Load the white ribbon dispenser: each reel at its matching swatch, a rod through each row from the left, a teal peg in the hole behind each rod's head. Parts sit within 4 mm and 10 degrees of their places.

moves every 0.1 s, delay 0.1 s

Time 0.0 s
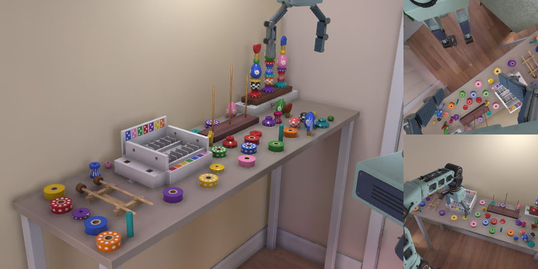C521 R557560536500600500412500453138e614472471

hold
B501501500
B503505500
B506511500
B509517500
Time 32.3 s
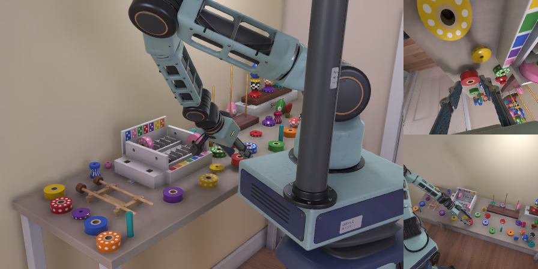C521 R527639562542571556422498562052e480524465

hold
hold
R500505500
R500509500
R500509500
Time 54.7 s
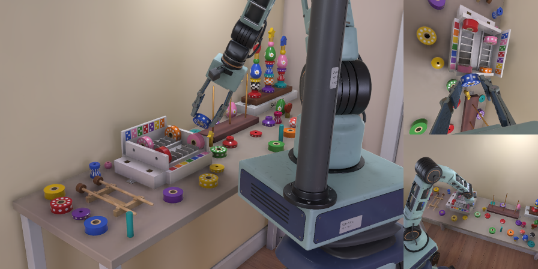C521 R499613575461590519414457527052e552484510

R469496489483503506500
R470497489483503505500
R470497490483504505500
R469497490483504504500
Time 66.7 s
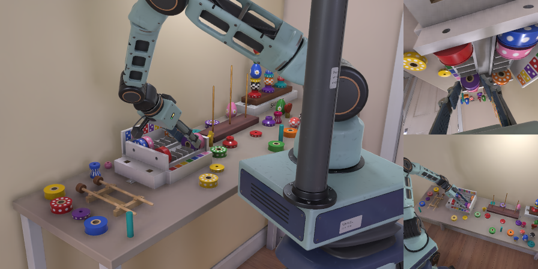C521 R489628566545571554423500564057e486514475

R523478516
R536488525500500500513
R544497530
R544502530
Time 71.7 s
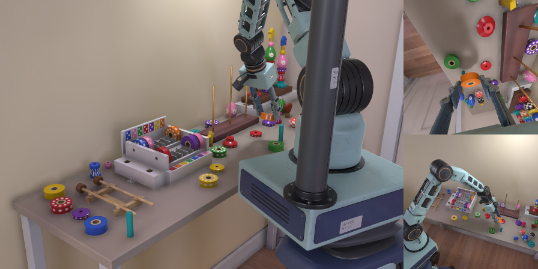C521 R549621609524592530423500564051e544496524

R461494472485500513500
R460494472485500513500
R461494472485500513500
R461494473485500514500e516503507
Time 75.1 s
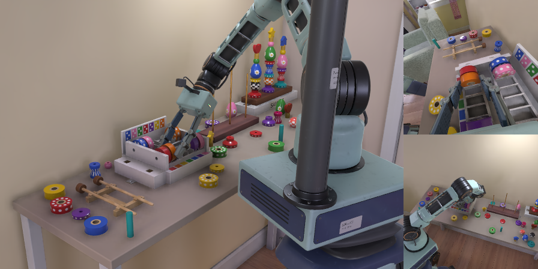C521 R479631555455571446423500564054e554521546

hold
hold
hold
hold
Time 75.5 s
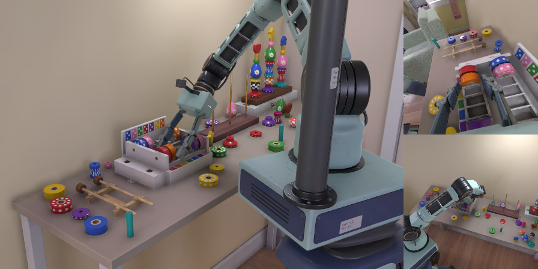C521 R479631555455571446423500564057e554521546

hold
hold
R500494500
R500487500
R500479500
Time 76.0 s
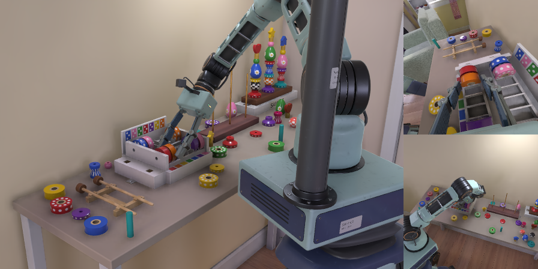C521 R479629555455571446423500564058e555520545

R502475499
R510482495499499501500
R520491489497497502500
R531496484494496504500
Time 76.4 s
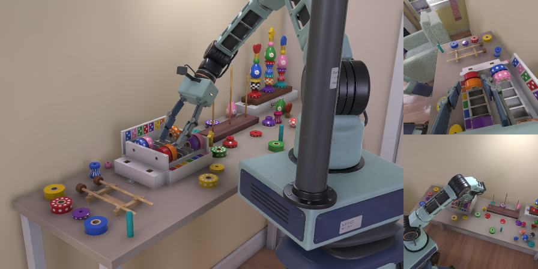C521 R481621554455571446423500564058e556514542

R538499481493495505512
R539503480493495505500
R533507482493495504500
R527515486494495504500
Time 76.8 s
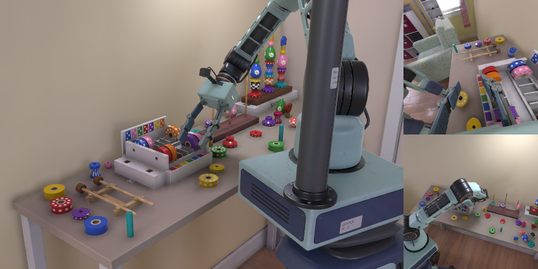C521 R496621546454562437419500559064e566515542

R521522489494495504500
R515528492494496503500
R508529496495496503500
R504522498
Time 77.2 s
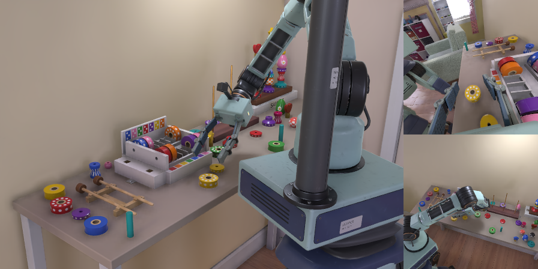C521 R506631541455552428415500553070e571528549

R502514500499499501500e503515505
R500506500
R500503500
hold
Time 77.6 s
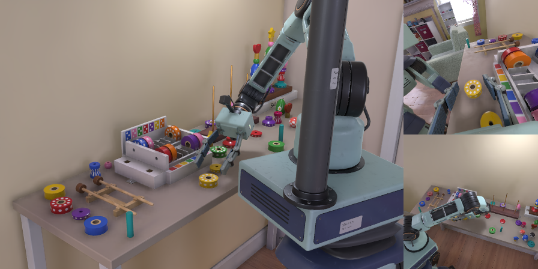C521 R507637541456550426414500551070e572533550

hold
hold
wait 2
R500506500
R500511500
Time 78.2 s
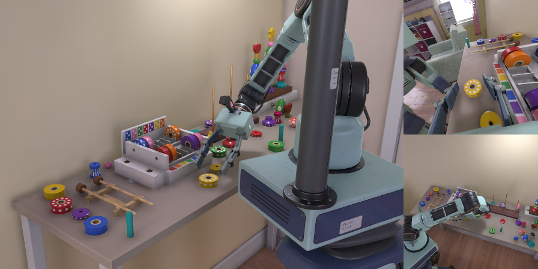C521 R507637541456550426414500551070e572533551

R500514500
R500514500
R500511500
R500507500501500500477
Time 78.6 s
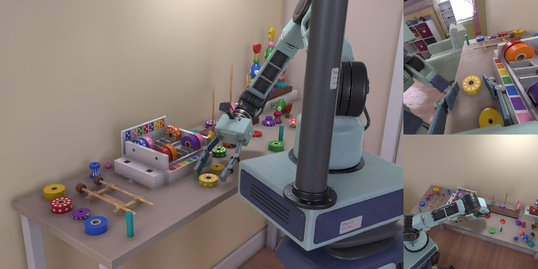C521 R507643541456550426414500551070e571537552

R500504500
hold
hold
R500500500
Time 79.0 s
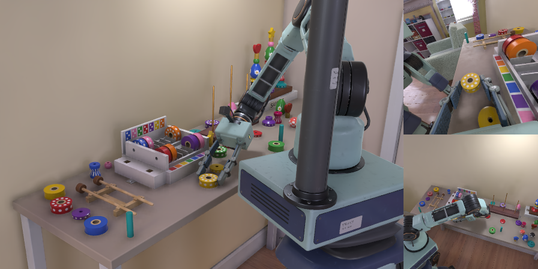C521 R507645541456551426414499551053e571538552

hold
hold
R500494500
R499486501500500499500
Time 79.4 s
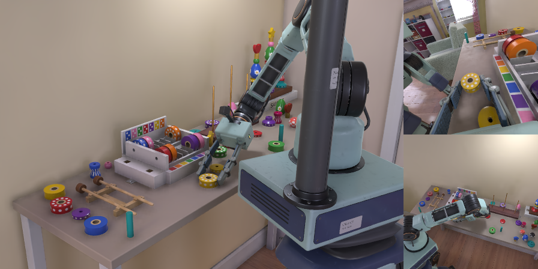C521 R507645541456551426414499551052e571538552

R498477501504501496500
R497472501509501494500
R496472503513501492500
R494475506514502491500
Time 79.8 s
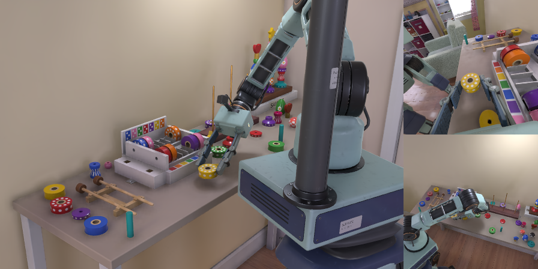C521 R506634542458561432415500552052e569520545

R492477509514502490500
R491479511514502490500
R490482513514502491500
R489484514515503491500
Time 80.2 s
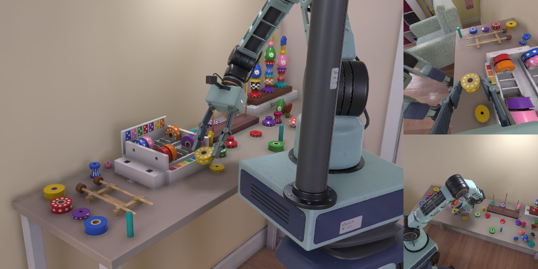C521 R503625545465577447416500555052e563506536

R488486514515503490500
R487487516515503490500
R487490517515503491500
R487491517516503491500
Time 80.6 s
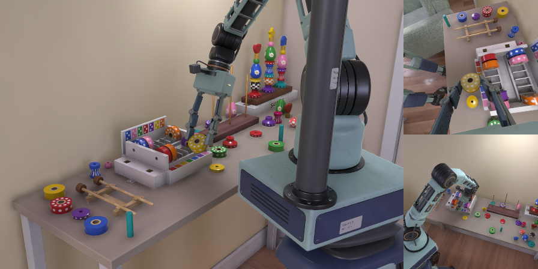C521 R497618552477593471419498559052e551492521

R486492516516503491500
R486493517515503491500
R486495518515502491500
R486495518516502491500
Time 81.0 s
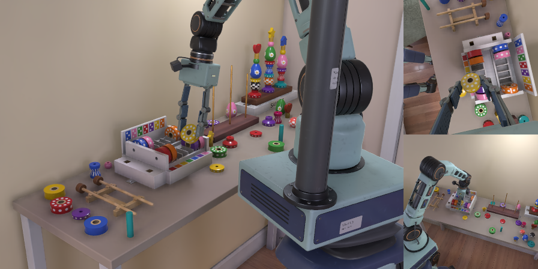C521 R492615558487599491421495561052e543489514

R486495517516503491500
R486496517516503492500
R486497517516503492500
R486497517516503491500e470506486
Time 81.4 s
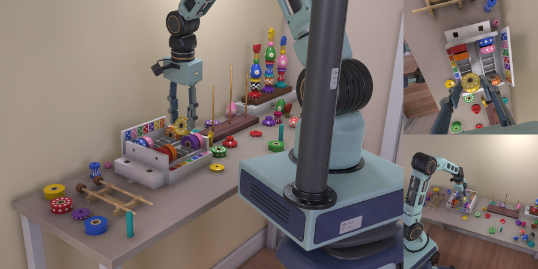C521 R485613566500599515423490563052e532488507

R485498518516503491500
R486501518516503492500
R487503518515502493500
R488507516513502494500
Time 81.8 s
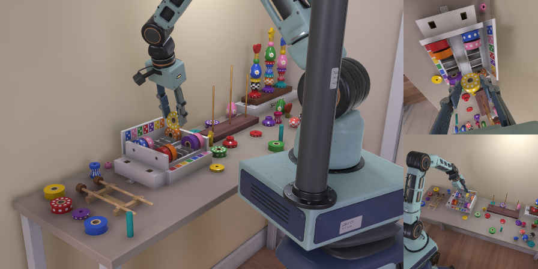C521 R478613574512592537424484563052e518492501

R490516512508502496500
R493523508504501498500
R497520505
R498513502
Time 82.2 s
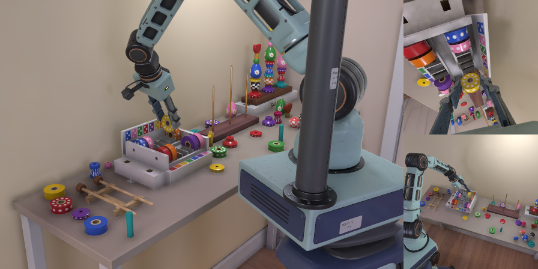C521 R474619579519585549425481563052e506500499

R499507501
R500504500
hold
hold
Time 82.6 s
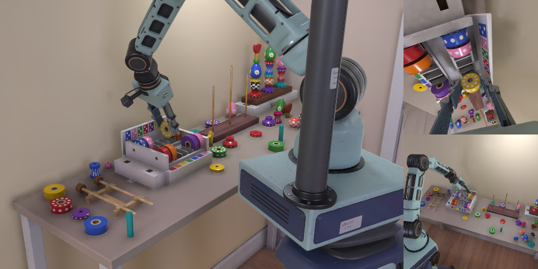C521 R473623580519585549425481563052e504503500

hold
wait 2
R500504501
R499508501
R498512502
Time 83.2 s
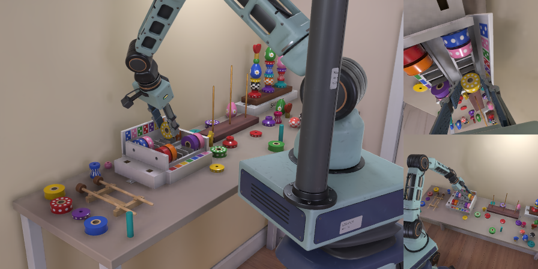C521 R473624580519585549425481563052e504503500

R498513502
R498511502
R499507501500500500510
R500503500500500500505
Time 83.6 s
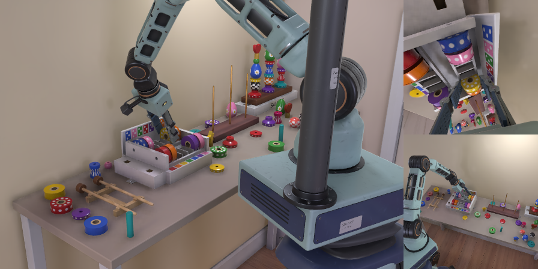C521 R472629581519585549425481563052e501507501

hold
hold
R500499500
R501493499
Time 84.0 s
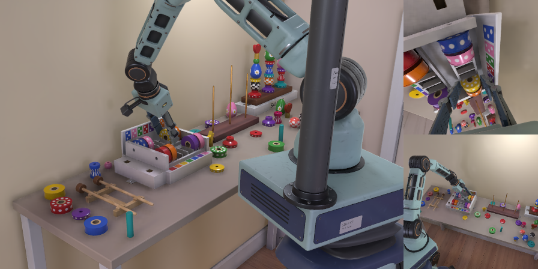C521 R472630581519585549425481563057e501507501

R502485497
R501474493500500502500
R499468488500501504500
R492472480499503508500
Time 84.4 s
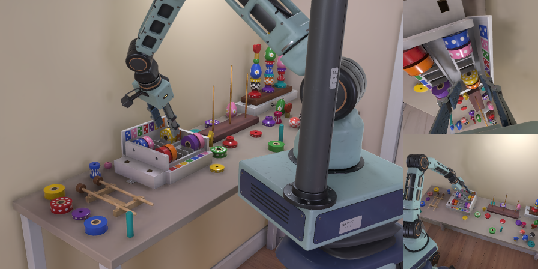C521 R473621579517586549425479563057e504502499

R484483472498505513512
R479491468497507515500e516482489
R478496468496507516500
R476501469496507517500
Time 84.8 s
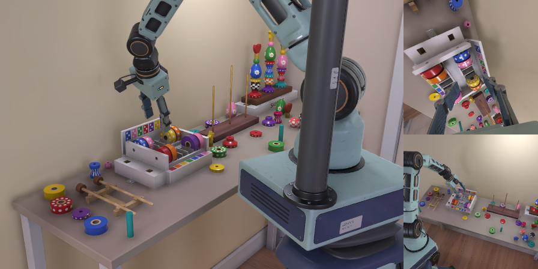C521 R465614564502590544438466571069e513491492

R476503468495507517500
R476505468494507516500
R476506468494507516500
R476507469493507515500
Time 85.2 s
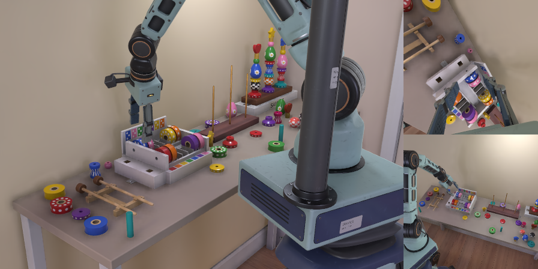C521 R456616552485591538453460579069e515489489

R476507469492507515500
R476508470492507515500
R476508468492506515500
R476509468491506515500
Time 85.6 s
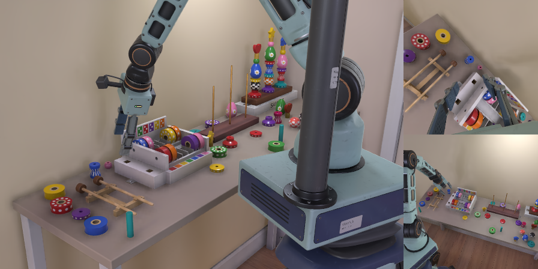C521 R445619538468590530472461588069e515488486

R476509469490506515500
R476509470490506514500
R476508469489506514500e499507517
R476510469488506514500e499510525
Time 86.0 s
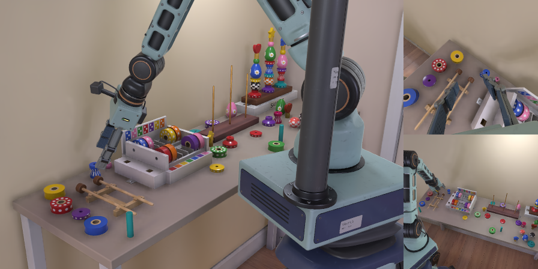C521 R435623524452585521488470595069e513490488

R476510471488506514500e498514530
R476512470488505513500e497519534
R477514471488504512500e495523535
R478517473488504511500e493529537
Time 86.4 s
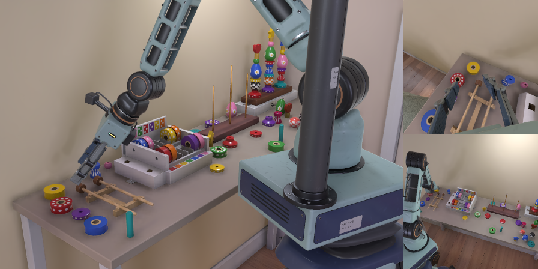C521 R424628509436576510503489599069e511498502

R481519477490503509500e492532535
R488516486494501506500e493525523
R495512493
R499507497
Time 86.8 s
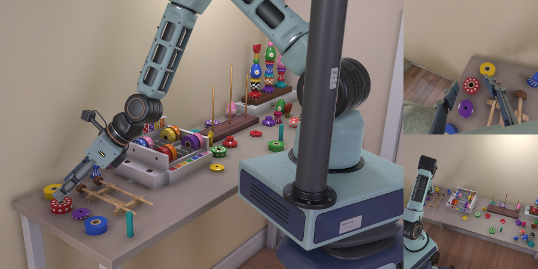C521 R418635502430571505507500600069e507508512

R500504499
R500502500499500500500
hold
R500500500500500500500
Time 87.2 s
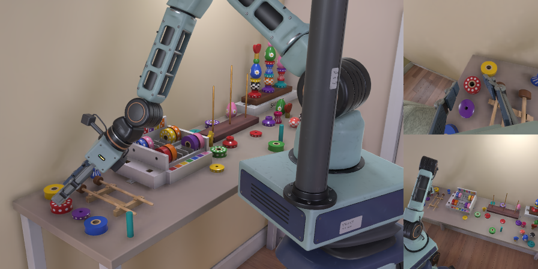C521 R418636501429571504507500600069e506509512

R500500500
hold
hold
R500505500
R500511500
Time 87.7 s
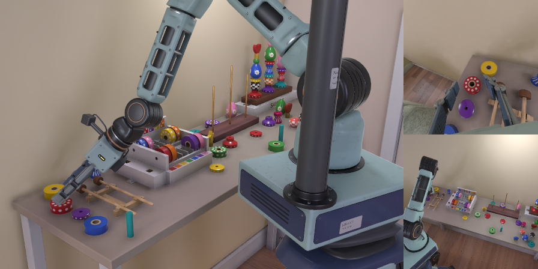C521 R418636501429571504506500600069e506510513

R500514500
R500514500
R500511500
R500507500500500500477
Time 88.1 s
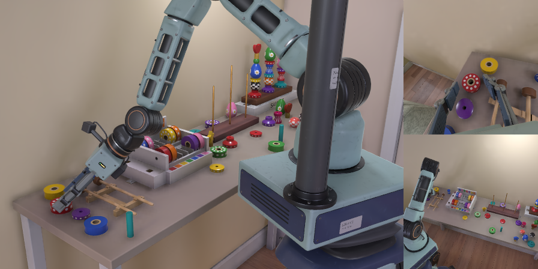C521 R418642501429571504506500600069e504514514

R500504500
hold
R500500500
hold
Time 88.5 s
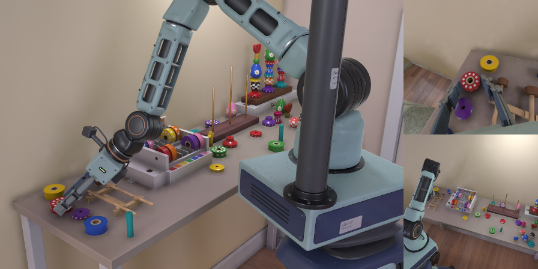C521 R418644501429571504506500600052e503516515

hold
hold
hold
R500493500
R501484502501500500500
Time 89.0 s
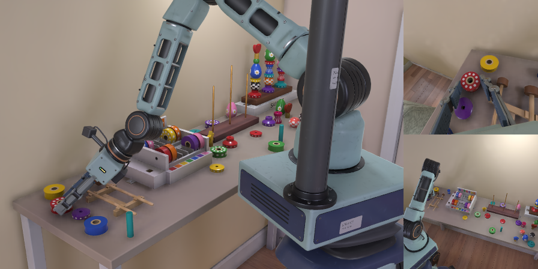C521 R418644501430571504506500600051e503516515

R507476508504499497500
R513474514508498493500
R516476519511498490500
R517480521513497488500
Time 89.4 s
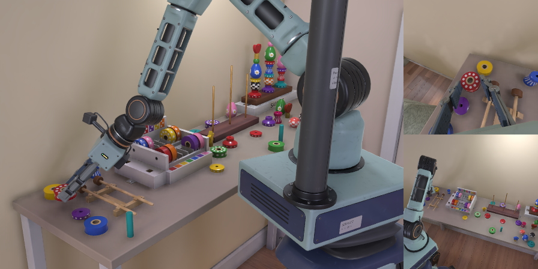C521 R421635505433573508505494600051e508505509

R518483522513497487500
R519485523513497486500
R519487523513497486500
R519487524513496486500
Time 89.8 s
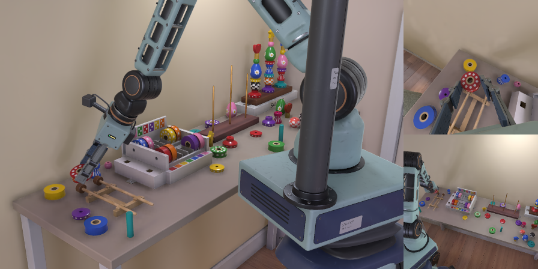C521 R429627515446582520497474597051e509494491

R518487525512496485500
R518488525511496485500
R519488524511496485500
R520489525511496484500e489507467
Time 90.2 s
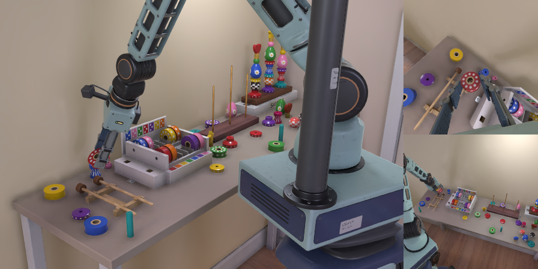C521 R438621527464587533482459589051e506492467

R519489525510496484500e489509475
R519489526510495483500
R519489525509495483500
R519490525508496483500
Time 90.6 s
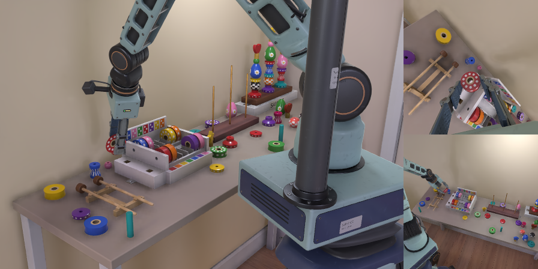C521 R446616538483588544464453581051e502495459

R518492526507496483500
R519493526506495483500
R519494526506495483500
R519495527506496483500
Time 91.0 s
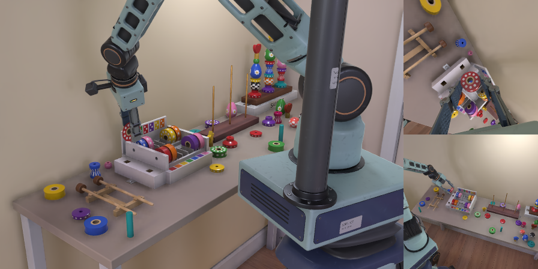C521 R454612549501585552447456573051e496501457

R518498527505497482500
R518502527504496482500
R517507527503496482500
R515512526503497483500
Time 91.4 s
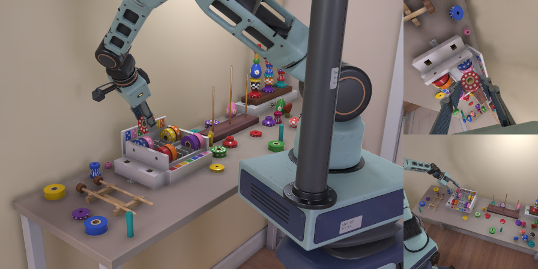C521 R461612560518579558434466567051e491508459

R510520522502498485500
R505525516501498487500
R502521509501498492500
R500514504
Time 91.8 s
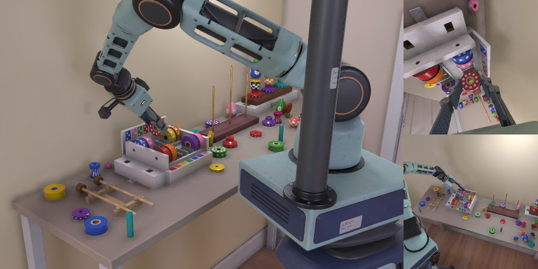C521 R465619570534571562425481564051e482522465

R499506501500499500500
R500503500
hold
hold
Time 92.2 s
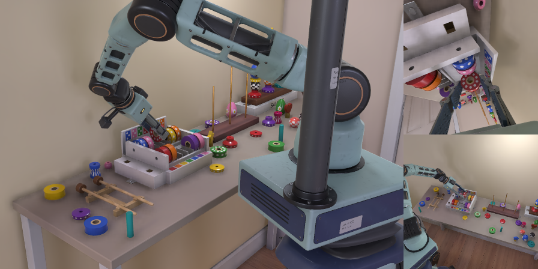C521 R465624571535570562424482562051e480526466

R500500500
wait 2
R499504500
R498508501500501500500
R498512501
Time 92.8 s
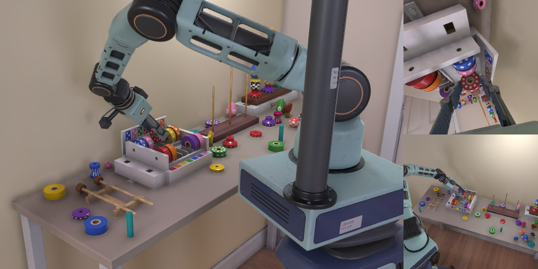C521 R465624571535570562424482563051e480526466

R498514502
R499511502
R499507501500500500510
R500504500500500500506
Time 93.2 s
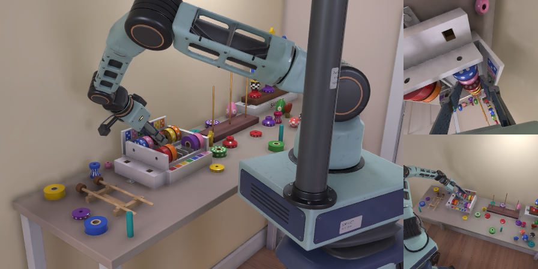C521 R464630571536570562425482563051e478531467

hold
hold
R499498500
R500493499
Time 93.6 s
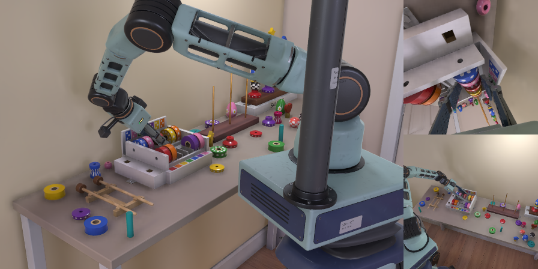C521 R464631571536570562425483563058e478531467

R501486498
R502477496500499500500
R501470493
R491472485499496499500
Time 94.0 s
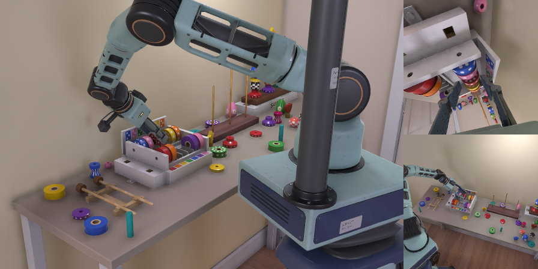C521 R465625570535570562424482563058e479527466

R479481477498493498511
R469490471498491497500
R464497468498490497500
R462504467498489498500
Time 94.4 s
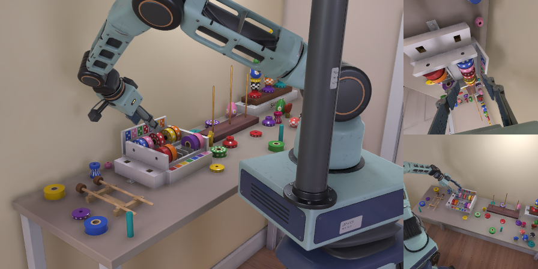C521 R457615561531570564418485556069e483520459

R461507468498489498500
R461509469499489497500
R462510470499489497500
R461512469499489497500
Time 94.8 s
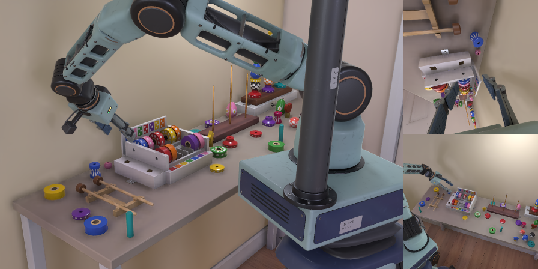C521 R440618546523571567410490541069e482523452

R461512469499489498500
R462513469499489498500
R462513469499489498500
R462515470499489497500
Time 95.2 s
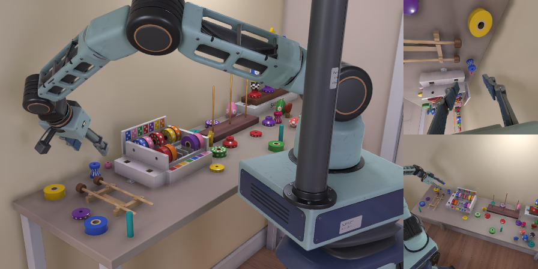C521 R424623532515571569404495526069e480529448

R464517472500489497500
R469520476500490498500
R476521482500492499500
R486517490
